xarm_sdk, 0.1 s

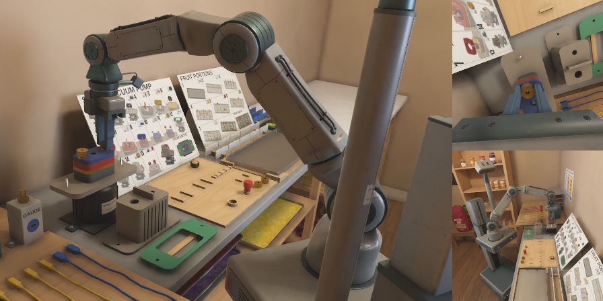R 495 410 196, 0 0 -100, -94 -33 0, 25. Base. Camera -482 594 563, 82 -44 -35, -44 -89 9
arm.set_servo_cartesian([495.2, 410.2, 196.3, 179.9, -0.1, -70.5])
arm.set_gripper_position(192)
base.move(0.0, 0.0, 0.0)

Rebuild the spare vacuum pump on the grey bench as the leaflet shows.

arm.set_servo_cartesian([495.6, 410.3, 196.1, 179.9, -0.2, -97.2])
arm.set_gripper_position(0)
base.move(0.1, 0.1, 0.0)
